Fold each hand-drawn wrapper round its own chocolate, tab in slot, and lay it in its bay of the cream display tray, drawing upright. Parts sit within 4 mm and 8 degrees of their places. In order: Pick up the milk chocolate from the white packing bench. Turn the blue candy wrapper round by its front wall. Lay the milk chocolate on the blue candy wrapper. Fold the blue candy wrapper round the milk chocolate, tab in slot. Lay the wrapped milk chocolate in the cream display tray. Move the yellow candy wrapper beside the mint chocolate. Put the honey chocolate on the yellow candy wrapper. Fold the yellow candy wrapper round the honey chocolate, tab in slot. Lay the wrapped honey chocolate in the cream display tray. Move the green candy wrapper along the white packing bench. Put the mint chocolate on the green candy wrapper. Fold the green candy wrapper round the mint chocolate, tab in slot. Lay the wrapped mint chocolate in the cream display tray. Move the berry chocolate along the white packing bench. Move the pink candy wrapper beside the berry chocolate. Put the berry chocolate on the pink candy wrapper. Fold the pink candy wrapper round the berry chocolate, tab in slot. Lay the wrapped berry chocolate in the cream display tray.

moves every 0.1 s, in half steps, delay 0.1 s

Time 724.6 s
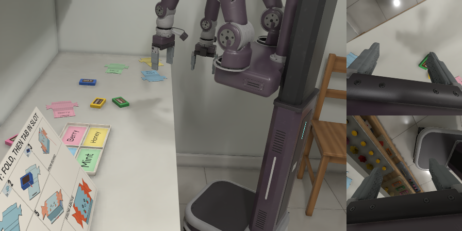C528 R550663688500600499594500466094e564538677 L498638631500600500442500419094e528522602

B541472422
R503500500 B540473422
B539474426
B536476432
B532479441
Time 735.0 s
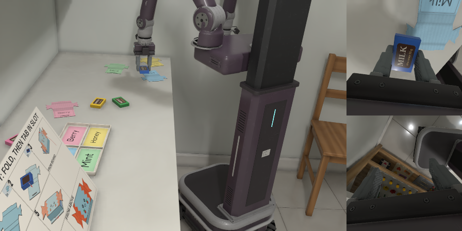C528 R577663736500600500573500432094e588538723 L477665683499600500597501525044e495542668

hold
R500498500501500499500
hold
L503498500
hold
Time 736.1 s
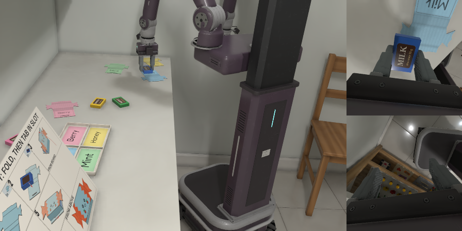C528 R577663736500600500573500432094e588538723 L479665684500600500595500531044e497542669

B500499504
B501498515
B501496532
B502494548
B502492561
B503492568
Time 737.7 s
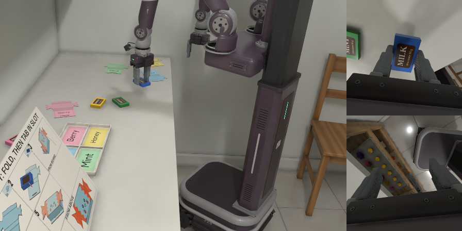C528 R544663729500600500594500467094e559538722 L476665642500600500574500567044e498542636

B514500561
B515500569
B516500571
B515500568
B514500560
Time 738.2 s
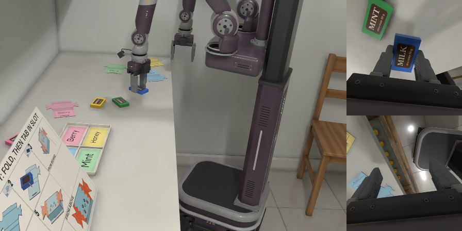C528 R522663720500600500599500488094e539538716 L474665620500600500558500582044e497542619

B511500549
B507500533
B503500516
hold
hold
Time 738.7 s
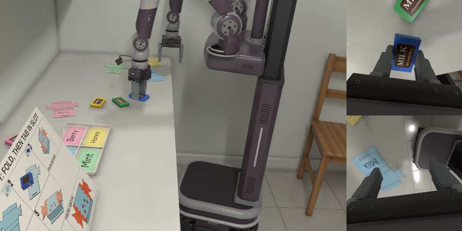C528 R508663711500600500600500503094e526538709 L476665605500600500545500589044e499542607

L501498501499500499500
hold
hold
hold
hold
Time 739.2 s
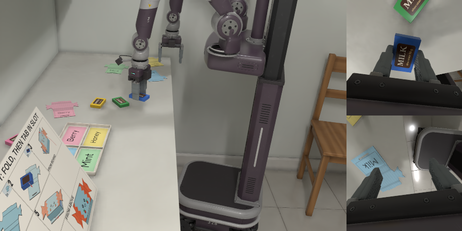C528 R508663711500600500600500503094e525538709 L476665605500600500545500589044e499542607

R494500483500494500500 L497500503
R481502461500486500500 L495502506
R463506434499476501500 L496502504
R455508413499468501500
R452510404499466501500 L501498501501500501500
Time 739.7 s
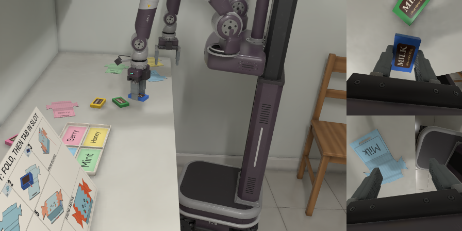C528 R503664702500600500599500515094e524539704 L475665606500600500545500589044e498543608

R455514410499468501500
R469528436499478501500
R483538465497488500500
R495536487497494500500
R500526497
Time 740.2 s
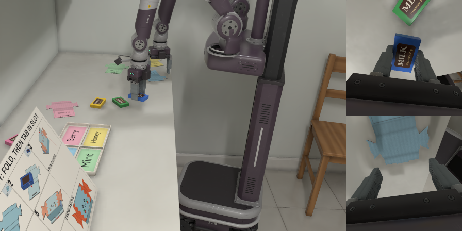C528 R494671685501600500594499535094e519547691 L475665606500600500545500589044e499542608

R501514501
R501504501
hold
hold
R501500501
R501504501
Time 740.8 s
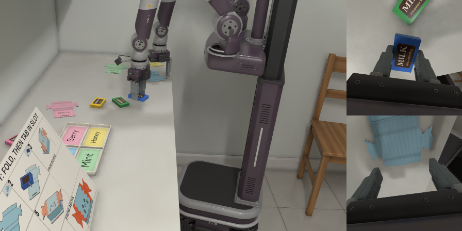C528 R494673685500600500594500535094e517550690 L475665606500600500545500589044e499542608

R501508501
R501510501
R500510503
R500510503
R501510501
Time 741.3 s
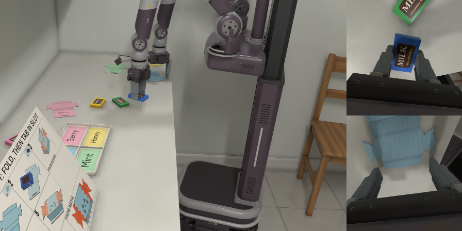C528 R494676686500600500594500535094e516552690 L475665606500600500545500589044e499542608

R500510500
R500510500
R501510501
R503510503
R501510501
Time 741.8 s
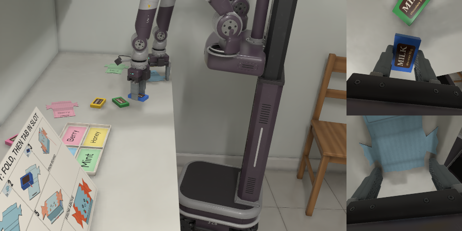C528 R494679686500600500593500535094e515555690 L475665606500600500545500589044e499542608

R501498501
hold
hold
hold
hold
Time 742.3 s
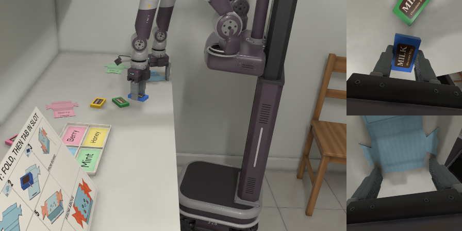C528 R493679686500600500594500535094e515555690 L475665606500600500545500589044e498543608

hold
R503498500500500500474
hold
hold
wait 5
R501488501
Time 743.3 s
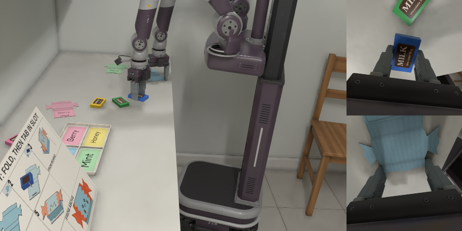C528 R494679686500600500594500535079e515555690 L475665606500600500545500589044e499542608

R501476501
R500458500500504500500
R498446496500508500500
R495448485500522500500
R489460471500540500500
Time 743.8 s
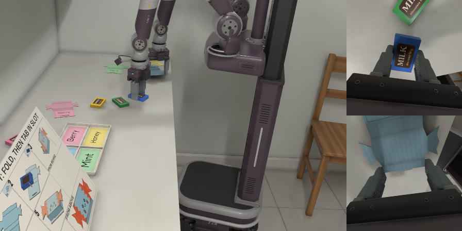C528 R493670685500600500595500531079e518549690 L475665606500600500545500589044e498542608

R481476455500562500500
R475486444500576500500
R471490440497584500500
R472490439497586500500
R472490439497586500500
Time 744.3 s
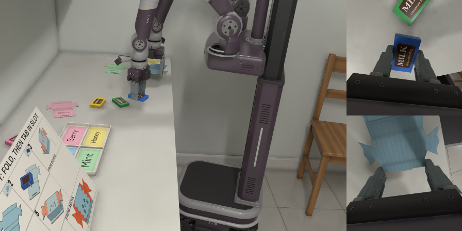C528 R487665672500600501595500470079e520547684 L475665606500600500545500589044e498542608

R474490440499584501500
R472492442496578504500
R469498445492570509500
R466506455485554516500
R462512462480534528500
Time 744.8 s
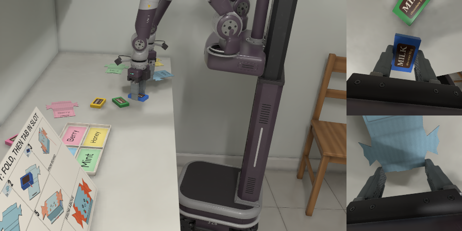C528 R478664657496600499554501416079e519551676 L475665606500600500545500589044e499542608

R459520471478518539500
R459522476475506545500
R465522482474500546500
R470522486476500546500
R478520488479500543500
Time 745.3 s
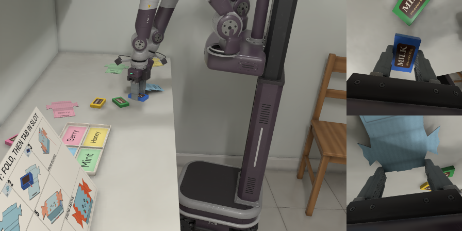C528 R469669650466592483544500410079e519556675 L475665606500600500545500589044e499542608

R484518494480498542500
R490518496480498539500
R491518498482500538500
R494514500486500530500
R499508501489500520513
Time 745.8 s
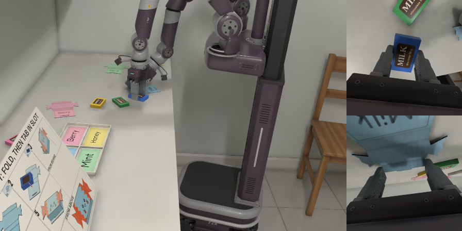C528 R463675647435569469543500410079e518567674 L475665606500600500545500589044e499542608

R501502501495500512500
R501500501
hold
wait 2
R503496503
R507488504
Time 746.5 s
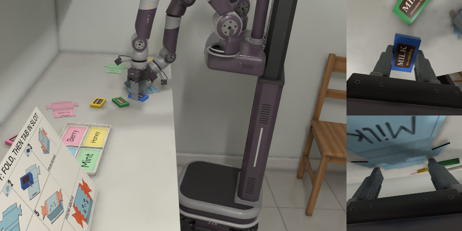C528 R463676647430563466544500410092e518572674 L475665606500600500545500589044e499542608

R513478507501500499493 L503496506499502501500
R526468513501500496500 L508492535499512501500
R543462524503500494480 L514490567500524500500
R568470538505500491500 L519490594500532500500
R581482550505500488474 L521494607500536500500
